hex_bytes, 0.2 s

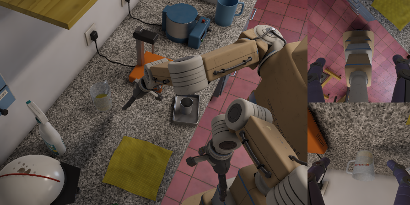R -92 1010 764, -40 86 31, -46 10 -88, 112, tips 0 -64 146, 0 64 147. L 165 848 357, 0 100 0, -31 0 95, 126, tips 0 75 146, 0 -74 147. Camera 1150, 0 81 59, 100 0 0

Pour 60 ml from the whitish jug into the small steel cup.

6DA8CE8718536BA9371CE800800800800800800800800800800800800000800800800800800800
